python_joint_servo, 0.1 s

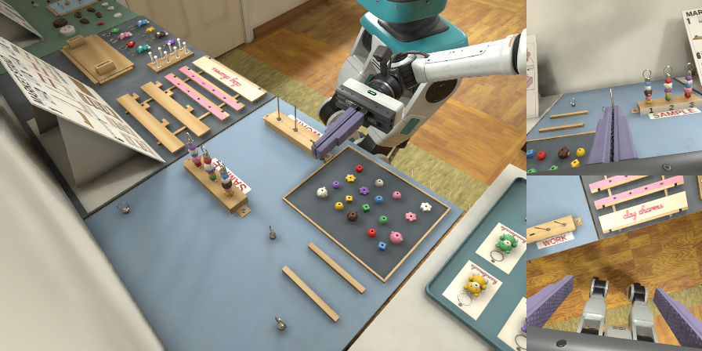R joints 105 0 -78 88 105 -102 90, 367 69 262, 0 0 -100, 0 -100 0, 128. L joints 11 79 -64 129 -42 -80 118, 447 435 95, 90 41 -16, 41 -91 0, 1. Torso joints 345. Base. Camera 649 843 565, -13 -63 -77, -95 30 -8
right.servo_j([1.828, 0.008, -1.363, 1.531, 1.824, -1.783, 1.578])
right.gripper.move(0.128)
left.servo_j([0.188, 1.378, -1.112, 2.250, -0.736, -1.398, 2.066])
left.gripper.move(0.001)
torso.move(0.345)
base.move(0.000, 0.000, 0.000)

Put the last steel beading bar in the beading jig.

left.servo_j([0.131, 1.148, -1.176, 2.149, -1.073, -1.583, 2.016])
left.gripper.move(0.000)
